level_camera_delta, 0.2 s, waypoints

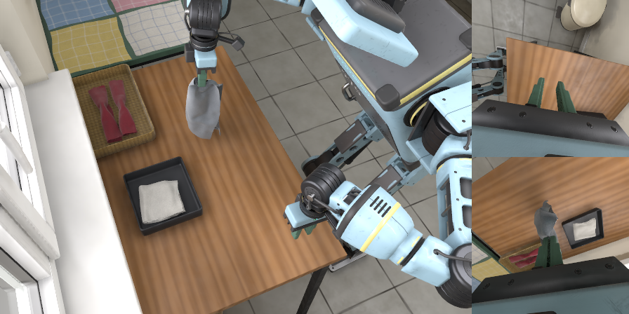R -89 864 835, -10 99 -6, 20 -4 -98, 2. L 161 995 464, -9 100 -3, -92 -10 -38, 25. Base. Camera 1148, 0 83 56, 100 0 0

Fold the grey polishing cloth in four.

R506514513504488493498 L500500500
